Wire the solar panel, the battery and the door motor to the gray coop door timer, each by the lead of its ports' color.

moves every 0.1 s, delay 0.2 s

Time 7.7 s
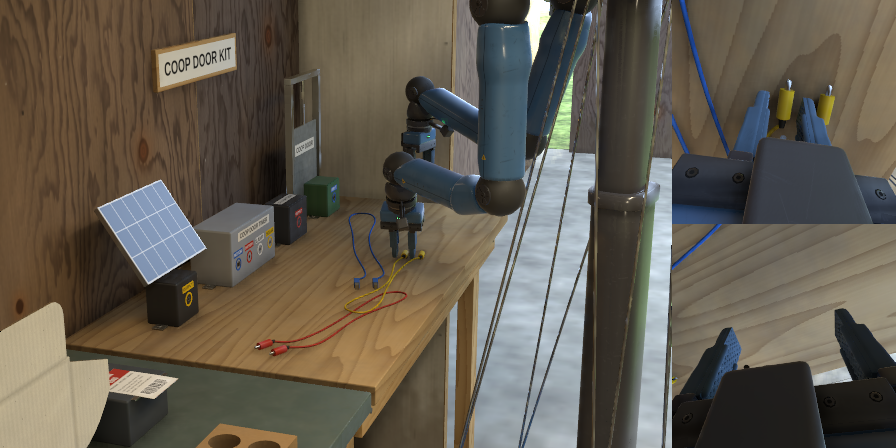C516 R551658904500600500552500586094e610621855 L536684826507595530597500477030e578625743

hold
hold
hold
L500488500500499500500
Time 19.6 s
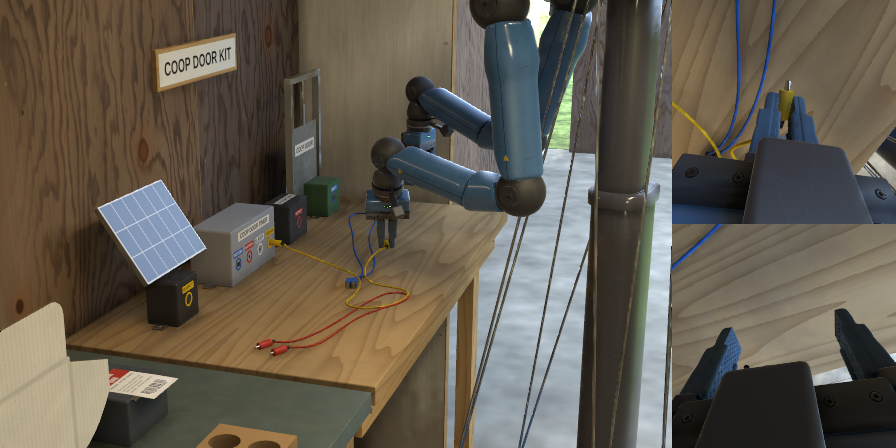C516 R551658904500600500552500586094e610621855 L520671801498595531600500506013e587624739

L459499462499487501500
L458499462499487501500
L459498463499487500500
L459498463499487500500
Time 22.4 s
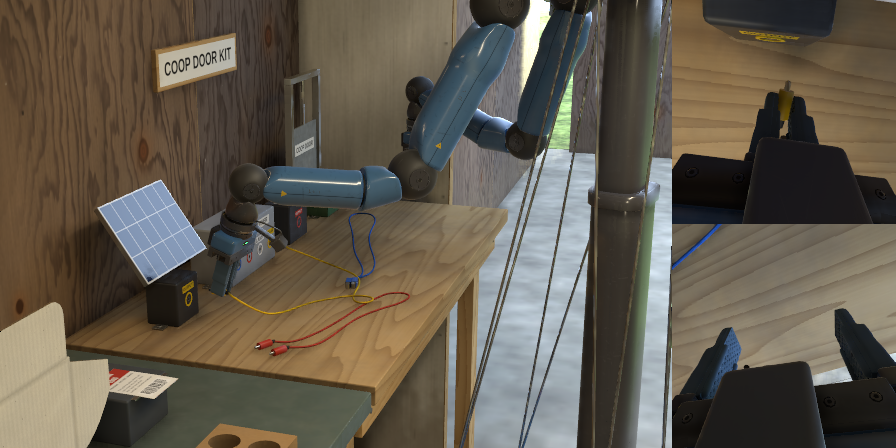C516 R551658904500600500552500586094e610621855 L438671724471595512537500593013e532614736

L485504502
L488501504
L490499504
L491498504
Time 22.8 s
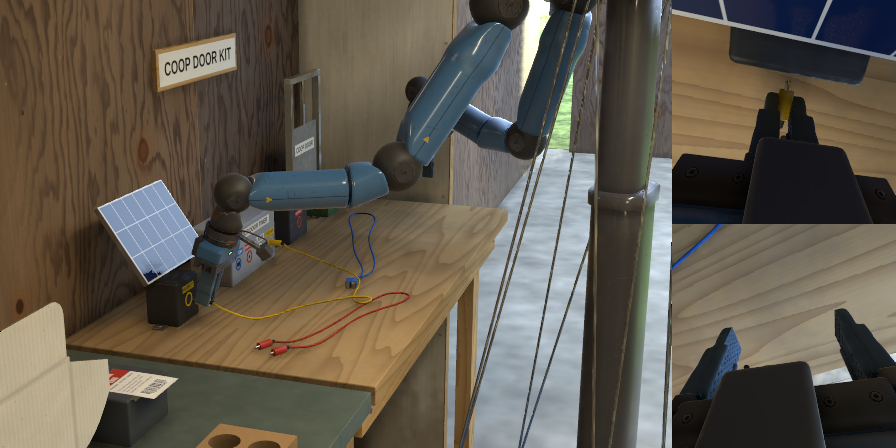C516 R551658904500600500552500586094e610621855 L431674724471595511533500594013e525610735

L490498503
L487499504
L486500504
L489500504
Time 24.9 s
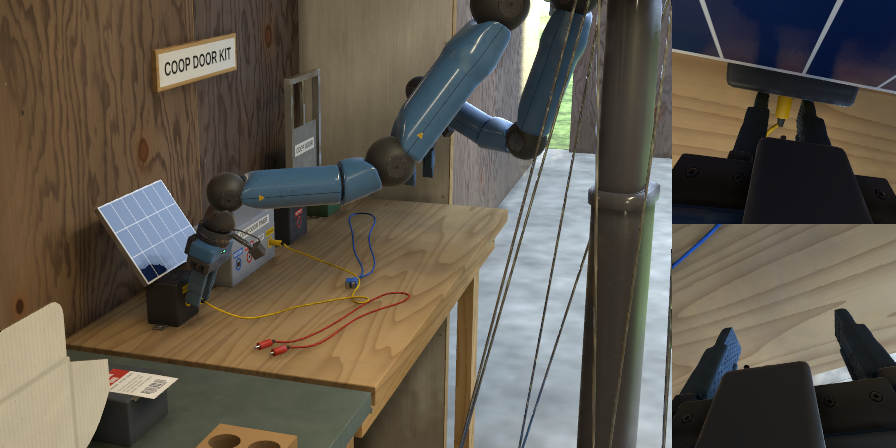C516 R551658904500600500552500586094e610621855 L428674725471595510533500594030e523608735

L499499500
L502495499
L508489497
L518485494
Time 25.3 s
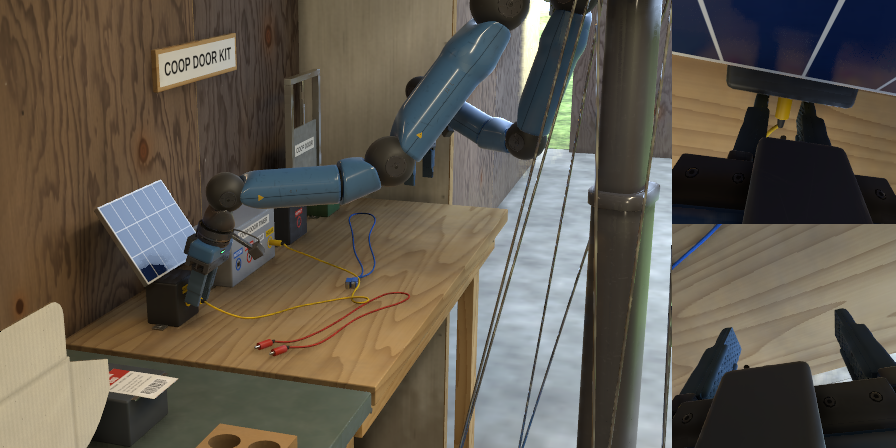C516 R551658904500600500552500586094e610621855 L428673725471595510533500594030e523608735

L529485491
L533489486500494500500
L530495480500484500500
L525499478500477500500
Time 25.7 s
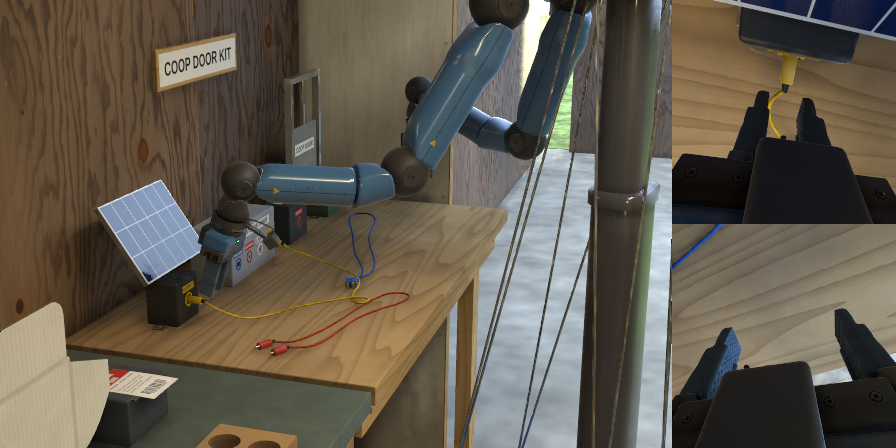C516 R551658904500600500552500586094e610621855 L439667720470595509529500596030e534615736

L520501478500475499500
L517502479500474499500
L516503479500473500500
L516503479500473500500
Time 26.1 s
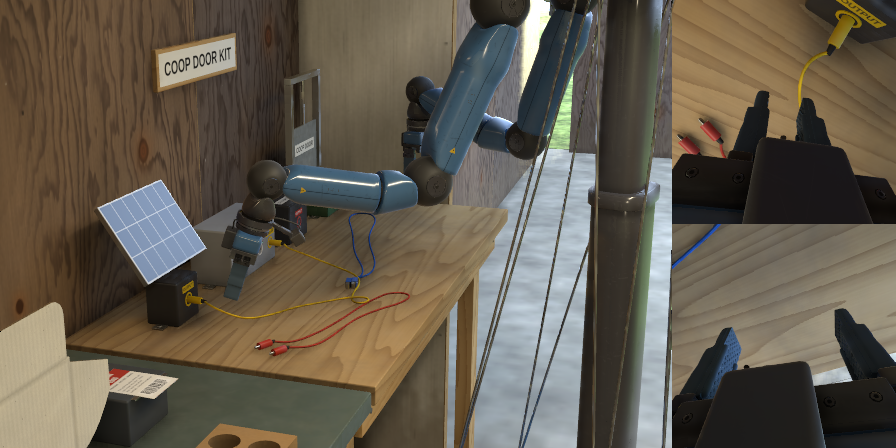C516 R551658904500600500552500586094e610621855 L449668709469595496487500599030e543618736

L517503478500473500500
L520506476500474500500
L523511474500475500500
L522514475500478500500
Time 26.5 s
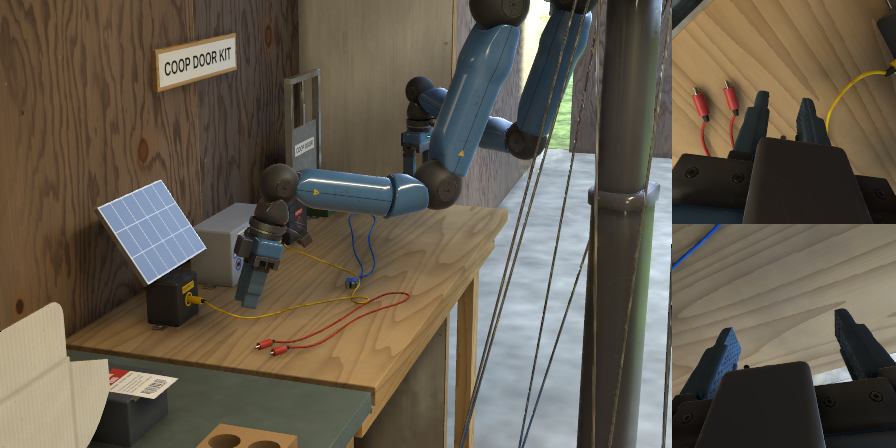C516 R551658904500600500552500586094e610621855 L456669701472595486453500588030e547620736

L519515478500484500500
L512510485500491500500
hold
L501500499
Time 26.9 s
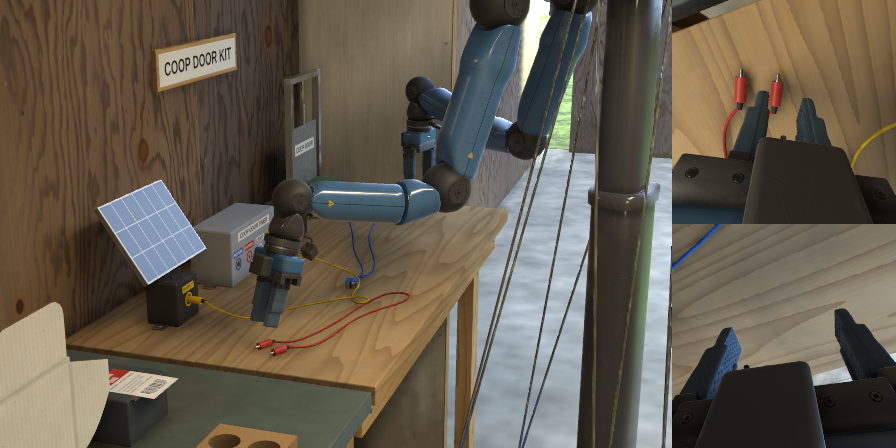C516 R551658904500600500552500586094e610621855 L464675691477595480432499574030e551621736

hold
hold
L499507500499499499500
L499513500
L499513500500499500500
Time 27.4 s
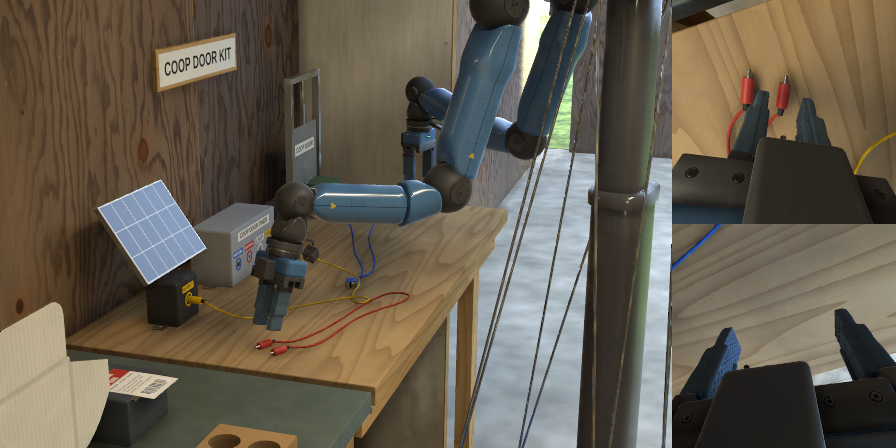C516 R551658904500600500552500586094e610621855 L464676691477595479432500573030e551621736

L499511500
L500511500500499500500
L500510500
L500505500
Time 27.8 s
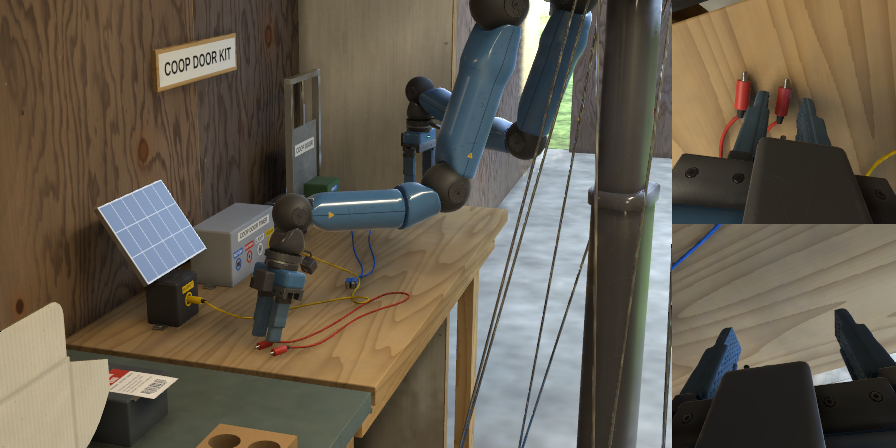C516 R551658904500600500552500586094e610621855 L464682691478595479431500572030e550621736

hold
hold
L501500500500500500470
hold
hold
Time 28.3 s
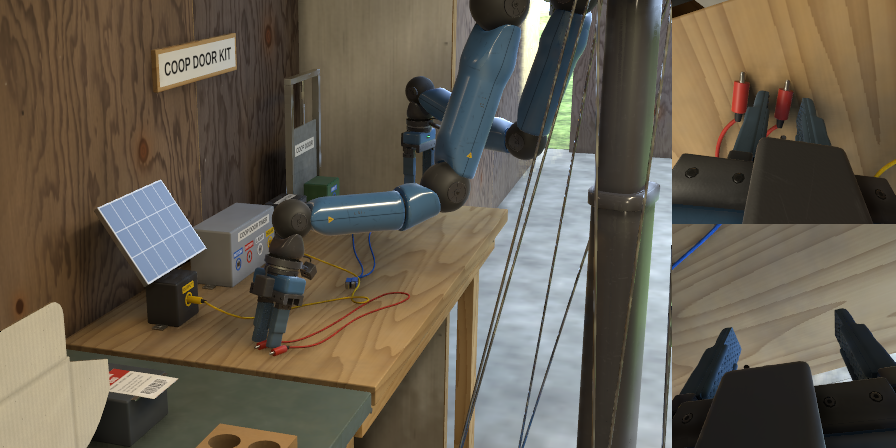C516 R551658904500600500552500586094e610621855 L464684691478595478431500572030e550621736

L500499500
hold
hold
hold
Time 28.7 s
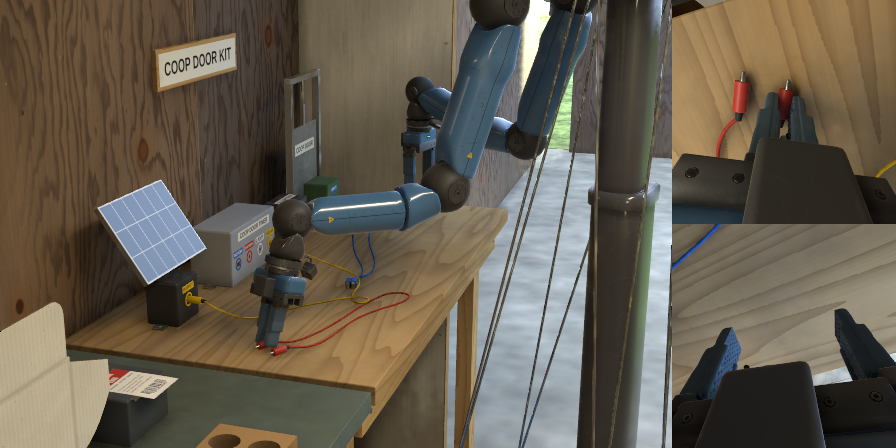C516 R551658904500600500552500586094e610621855 L464684691478595478431500572013e550621736

hold
L500490500
L500479502500501500500
L499470510500503500500
L499466520500506500500
L499468532500510500500
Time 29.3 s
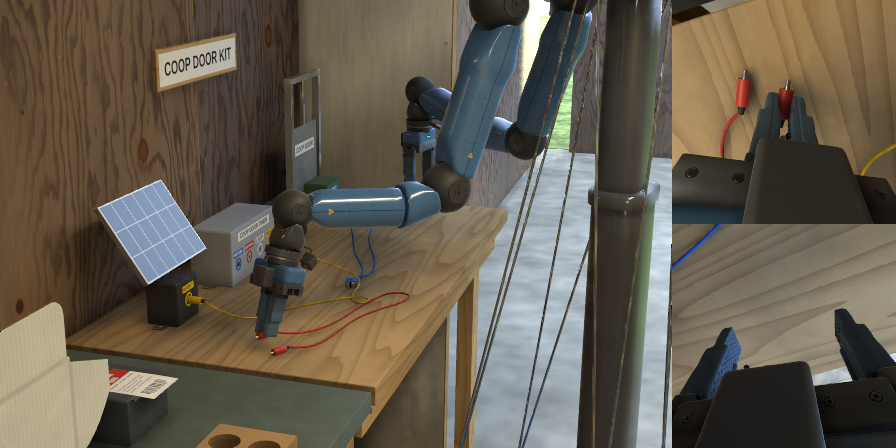C516 R551658904500600500552500586094e610621855 L464675693477595479432500573013e551621736

L498474541500513500500
L497482546500514499500
L497489549501515499500
L497496550501516500500
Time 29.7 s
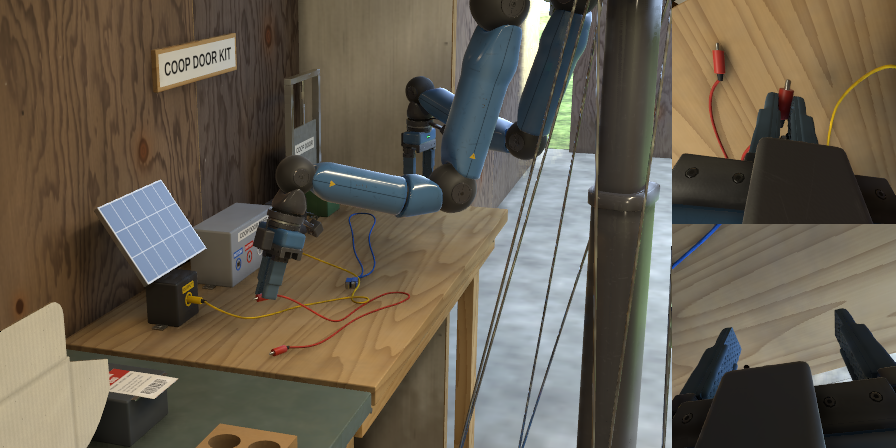C516 R551658904500600500552500586094e610621855 L463664710474595483446501584013e554622741

L498502550501516500500
L498504551500515500500
L498504551500515500500
L498504550501516500500
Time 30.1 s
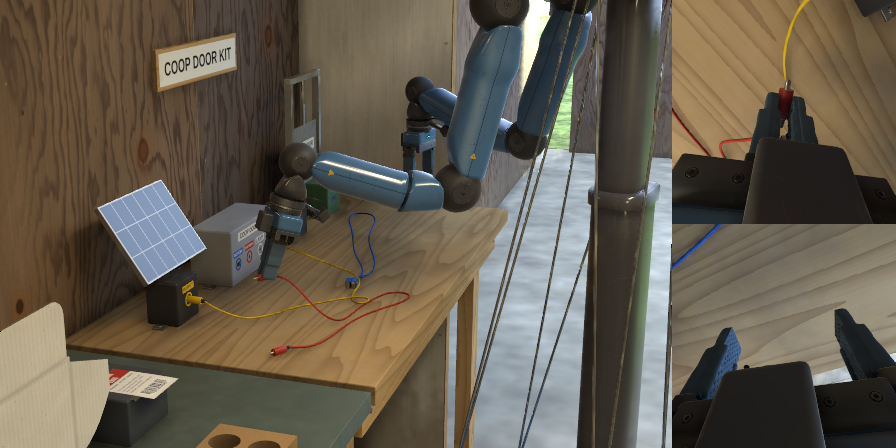C516 R551658904500600500552500586094e610621855 L462663732471595489468501595013e557623745

L497504550501516500500
L497505551501515500500
L498504551501515500500
L498504550501516500500
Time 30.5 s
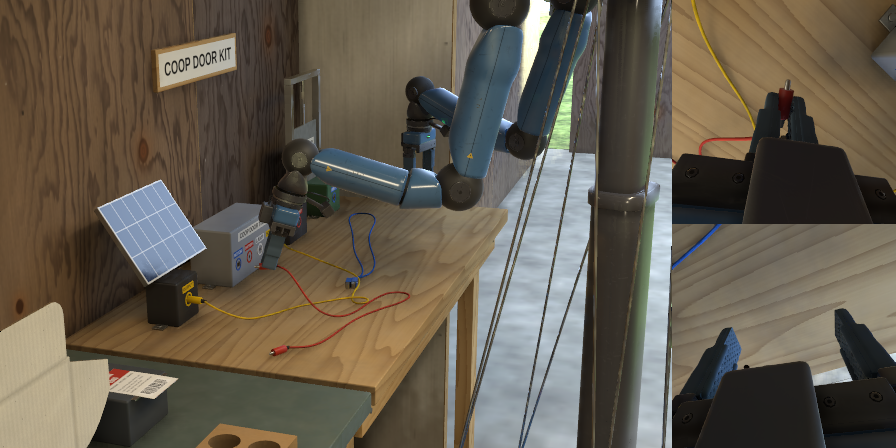C516 R551658904500600500552500586094e610621855 L461666755470595497491500600013e558623748

L498504548500515500500
L499503538500512501500
L499502526501508500500
L500501513501504500500
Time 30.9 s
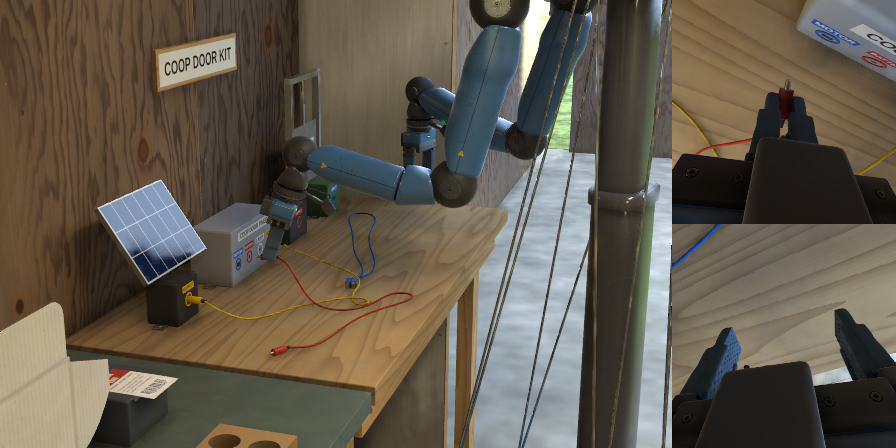C516 R551658904500600500552500586094e610621855 L461667775469595503513501599013e555623752

hold
hold
hold
hold
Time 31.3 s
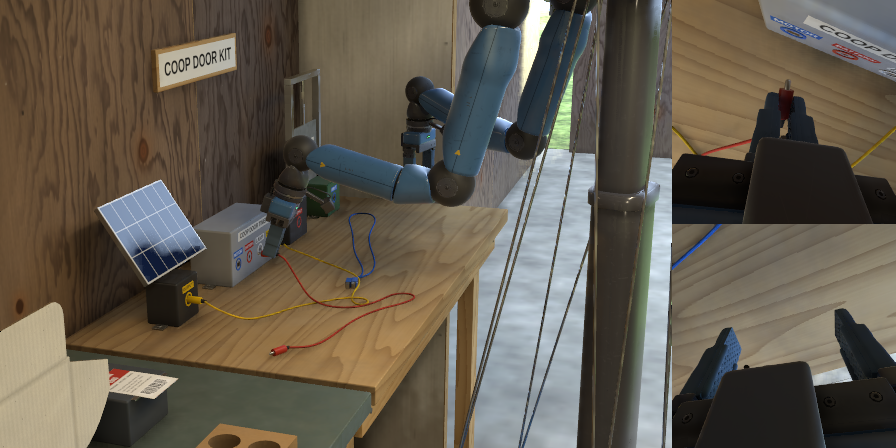C516 R551658904500600500552500586094e610621855 L461668779469595505517500599013e555623753

hold
L501502510500505500500
L502505520500510500500
L501509525500511500500
L498511525500511500500
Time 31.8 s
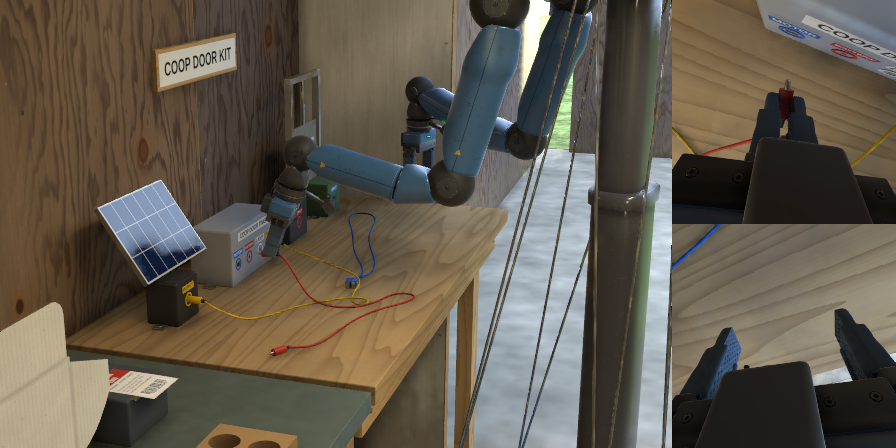C516 R551658904500600500552500586094e610621855 L461668781470595507522500598013e554622753

L492511519500507500500
L488509512
L488504507
L489501504
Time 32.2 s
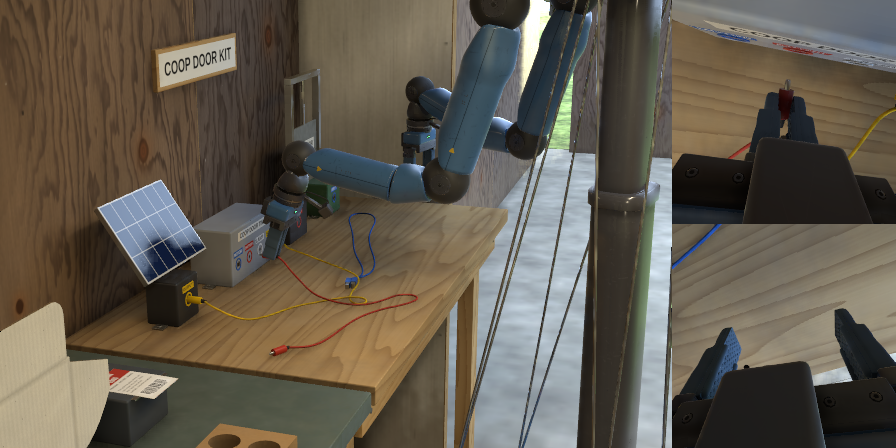C516 R551658904500600500552500586094e610621855 L459673791471595510534500594013e550621756

L490499503
L492499502
L492499502
L491499503
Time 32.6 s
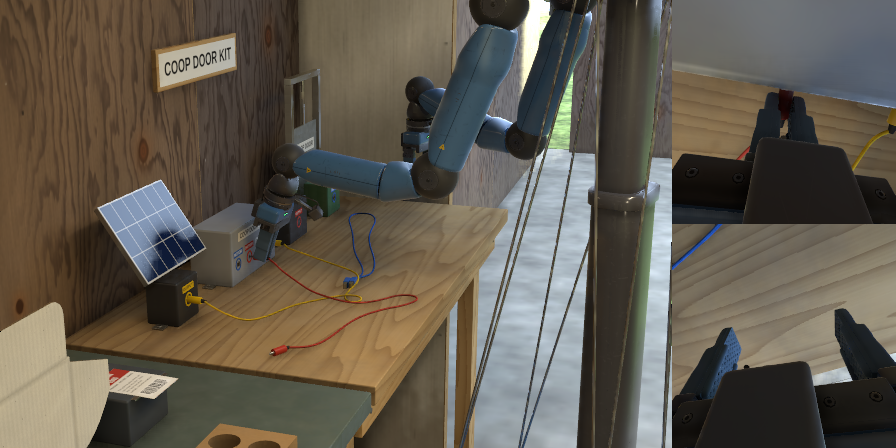C516 R551658904500600500552500586094e610621855 L455674793471595510534500594013e546619758

L489499504
L487499504
hold
L491499503
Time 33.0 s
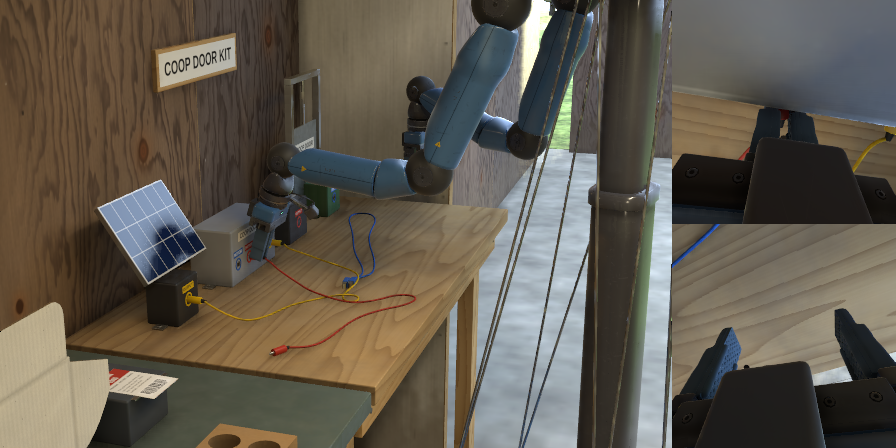C516 R551657904500600500552500586094e611621855 L453674793473596510534500594013e542618759

L495499502
L498499501
L501499500
L503499499
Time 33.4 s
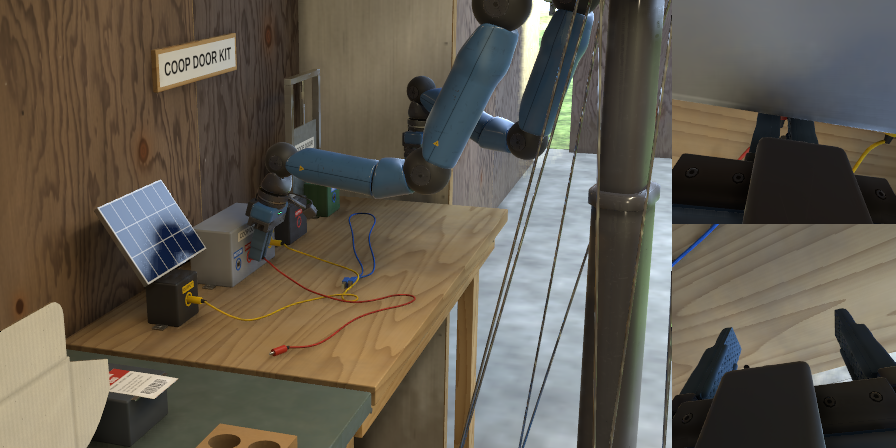C516 R551658904500600500552500586094e610621855 L453674793472596510534500594013e543618759

hold
hold
L502499500500500500518
hold
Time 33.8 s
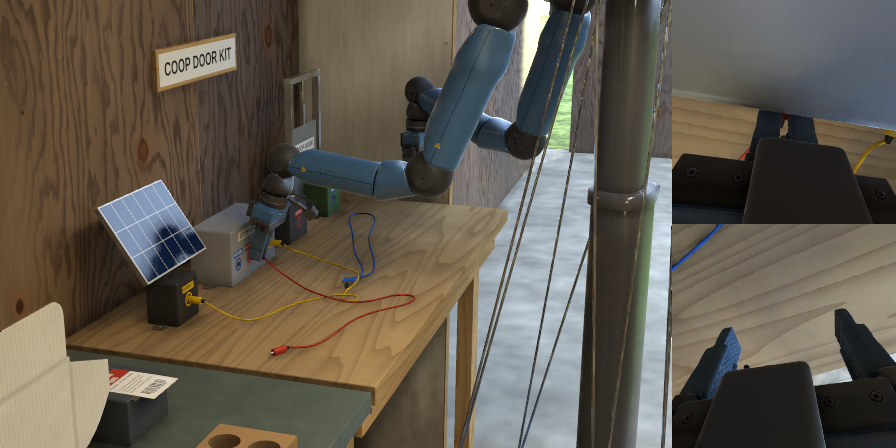C516 R550658904500600500552500585094e610621855 L453674793471595510534500594013e544619758

L502499500
hold
hold
hold
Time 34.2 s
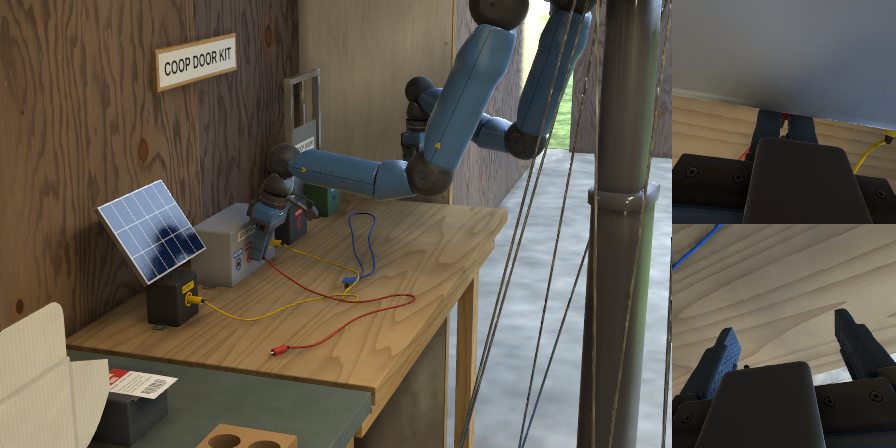C516 R551658904500600500552500586094e610621855 L453674793471595510533500594025e545619758

hold
L499500500
hold
L499500500
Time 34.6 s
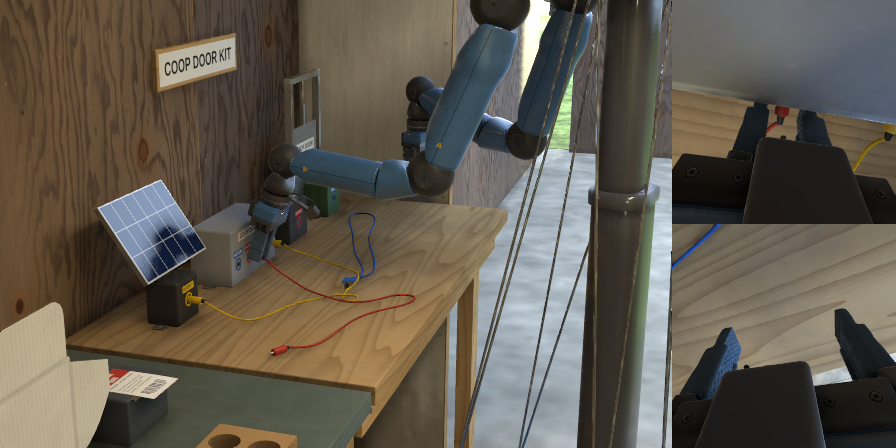C516 R551658904500600500552500586094e610621855 L453674793471595510534500594031e545619758

L500498500
L506492498
L513486495
L523484492
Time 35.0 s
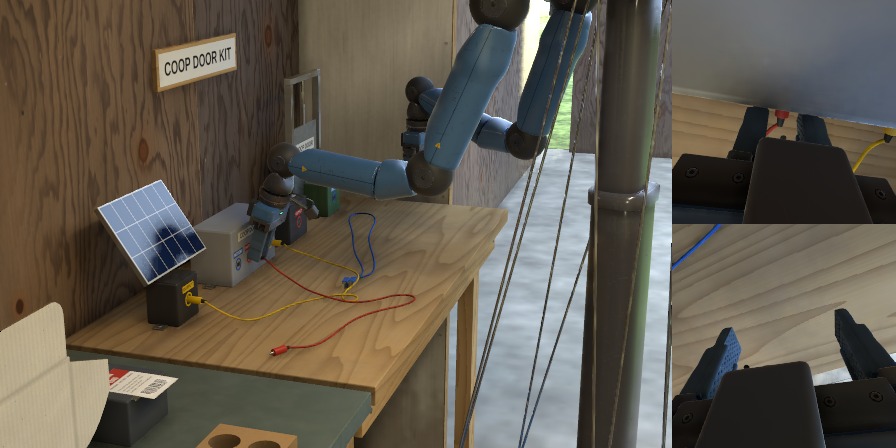C516 R551658904500600500552500586094e610621855 L454673793471595510533500594031e545619758

L530486486500499500500
L527490471500494500500
L518493457500488500500
L510495450500485499500
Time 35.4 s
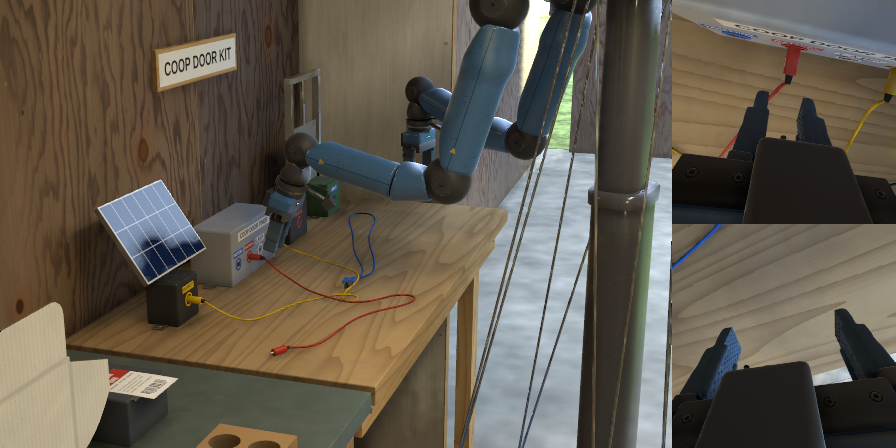C516 R551658904500600500552500586094e610621855 L465666783470595508527500596031e556623753

L504497448500483499500
L502498447500483500500
L503497447500483500500
L503496447499483500500
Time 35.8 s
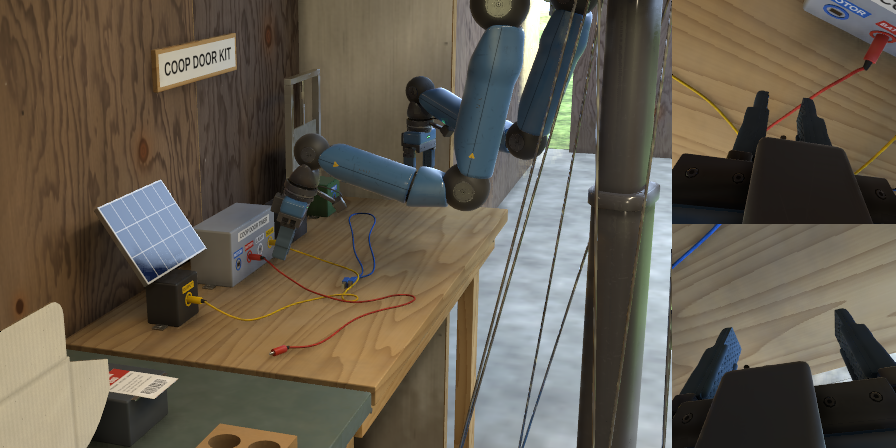C516 R551658904500600500552500586094e610621855 L467665763469595502506499600031e563624749

L503496447499483500500
L503497447499482500500
L503497447499482500500
L503496447500483500500
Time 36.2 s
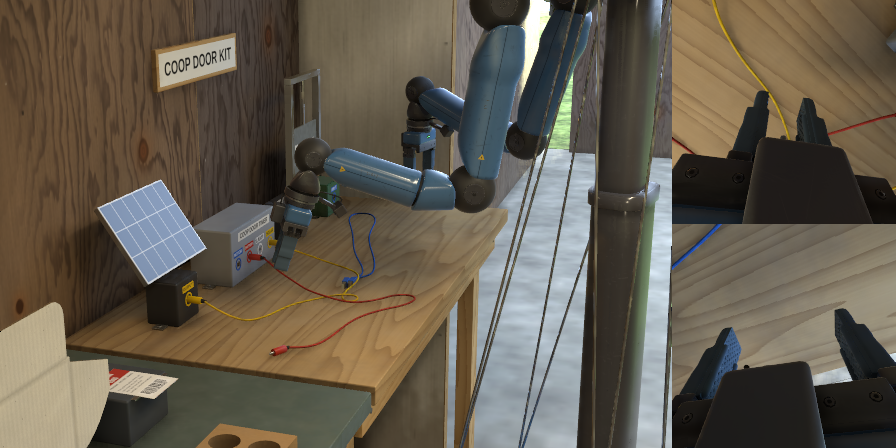C516 R551658904500600500552500586094e610621855 L468663739470595494479500598031e564624746

L503497447500483500500
L503499447499483500500
L504502447499483500500
L503510449499484500500
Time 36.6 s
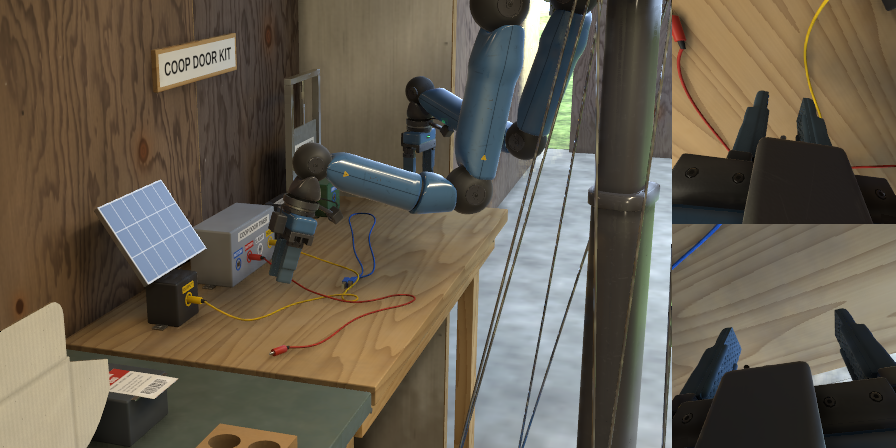C516 R551658904500600500552500586094e610621855 L469662716473595486454500589031e561624743

L503518452500485500500
L503520456500488500500
L503520461499491500500
L502517469499494500500
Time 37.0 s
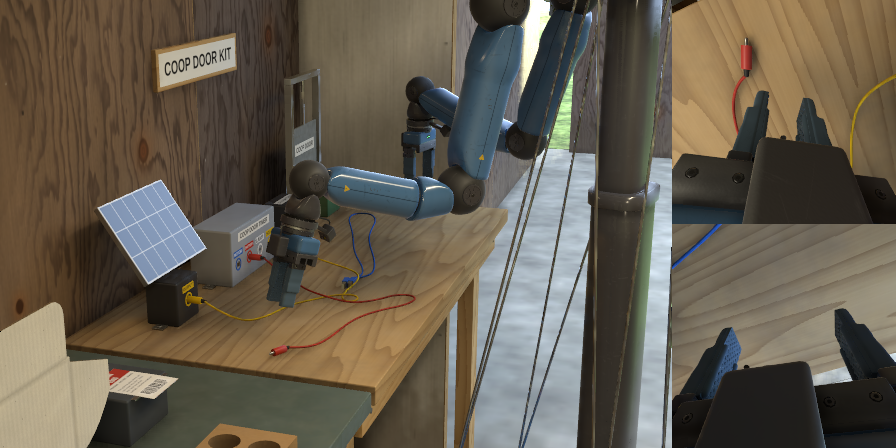C516 R551658904500600500552500586094e610621855 L471669694476595481436499577031e557623738

L502513477499496500500
L501507488
hold
L500500500500500500500
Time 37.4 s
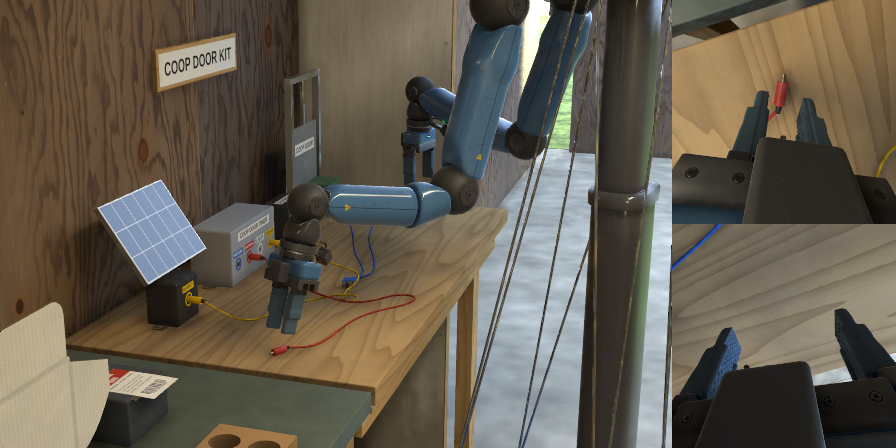C516 R551658904500600500552500586094e610621855 L471675684478595479431500572031e554622735

hold
L500501500
L500507500
L499513500
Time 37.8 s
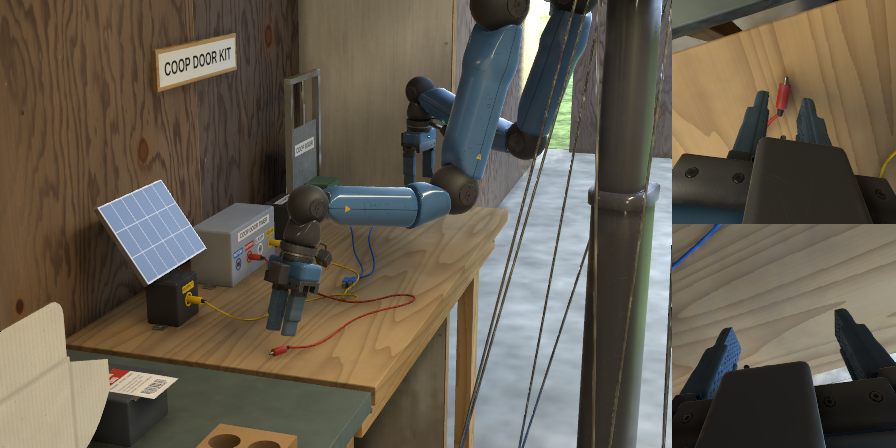C516 R551658904500600500552500586094e610621855 L471675684478595479431500572031e554622735

L499513500
L500512500
L500511500
L500509500
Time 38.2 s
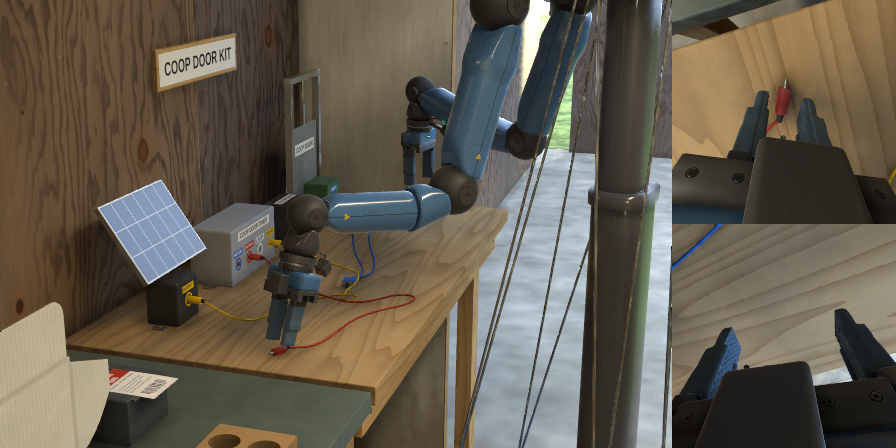C516 R551658904500600500552500586094e610621855 L471681683478595479431500572031e554622735

L500505500
hold
hold
L501500500500500500470
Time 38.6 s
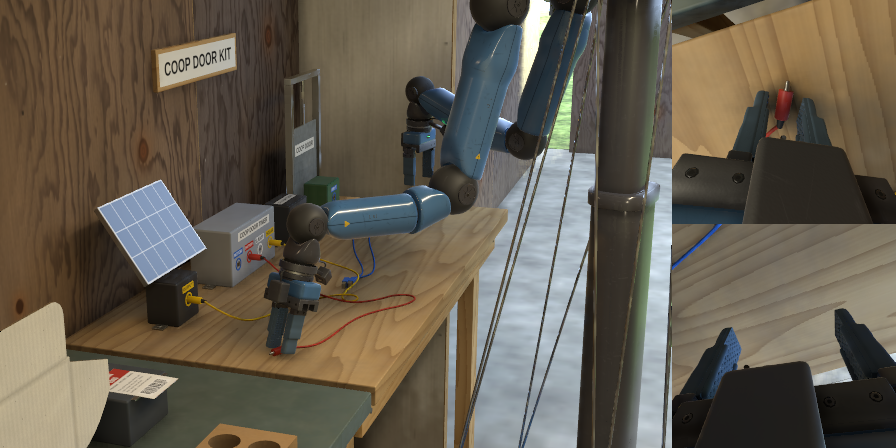C516 R551658904500600500552500586094e610621855 L471684683478595479431500572031e554622735

hold
hold
L500499500
hold
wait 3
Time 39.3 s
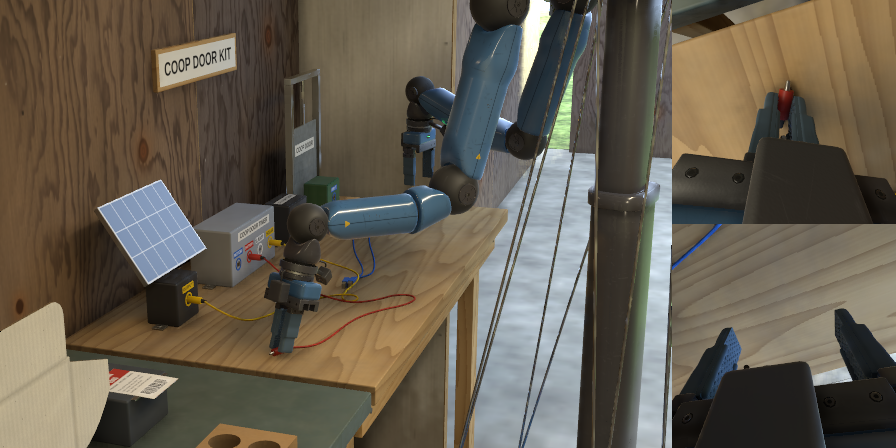C516 R551658904500600500552500586094e610621855 L471684683478595479431500572013e554622735

L500489501
L500478504
L501474517500501500500
L503476532500503500500
L504485543500504500500
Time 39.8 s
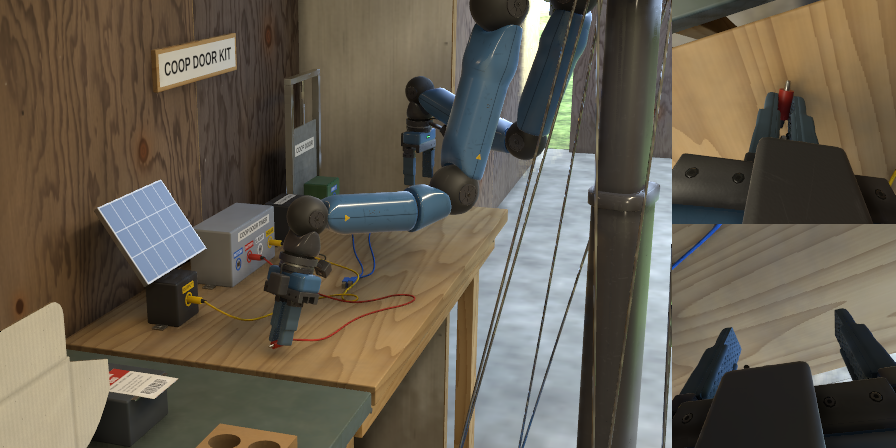C516 R551658904500600500552500586094e610621855 L471677685478595479431500572013e555622736

L504494550500504499500
L504498553501504499500
L504499553501504500500
L504499552501505501500
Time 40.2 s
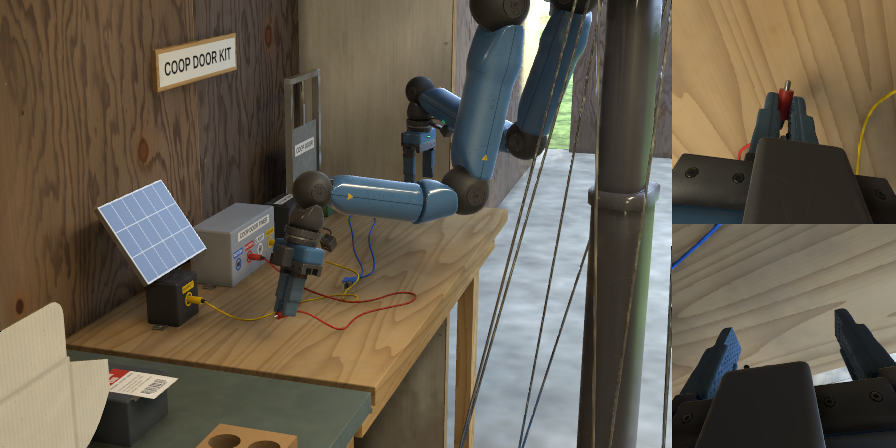C516 R551658904500600500552500586094e610621855 L473672705477595479435501576013e563624743

L504499552500505500500
L504499553500504500500
L504498553501504500500
L504498553501505500500
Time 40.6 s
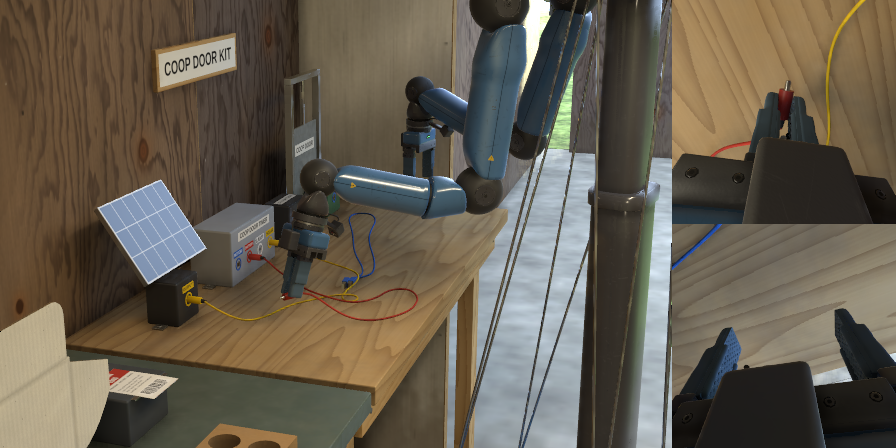C516 R551658904500600500552500586094e610621855 L475671731475595481441501581013e569625746

L503498553501505500500
L503498552501504500500
L504496553501505500500
L504491552501507500500
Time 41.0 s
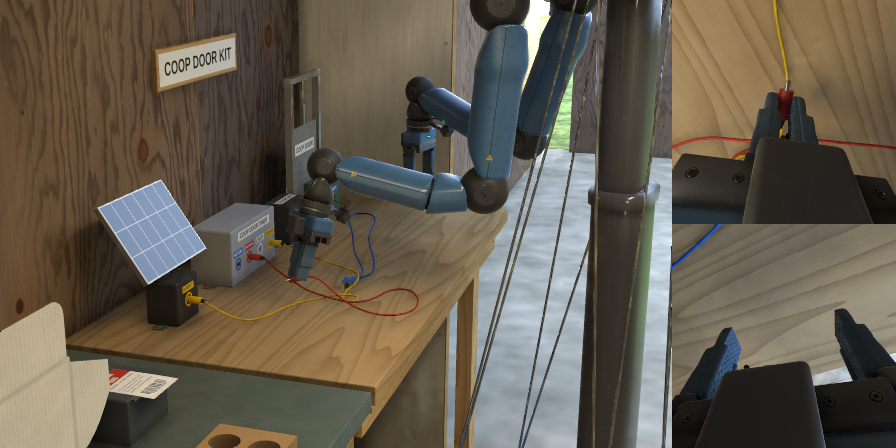C516 R551658904500600500552500586094e610621855 L477670752474595483446500584013e570625748

L503485551501509500500
L503483551500511499500
L503484551500512499500
L503489552501512500500
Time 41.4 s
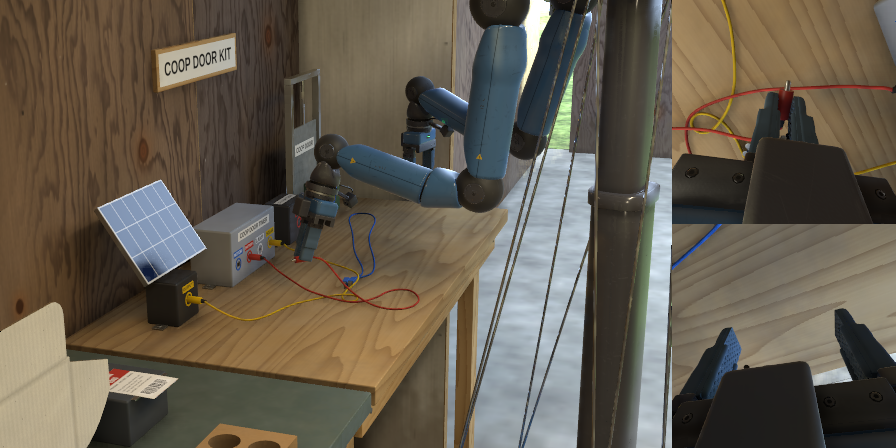C516 R551658904500600500552500586094e610621855 L479665774472595486456500590013e566625751

L503494552501513500500
L503498553501513500500
L504501554501513500500
L504503554500513500500
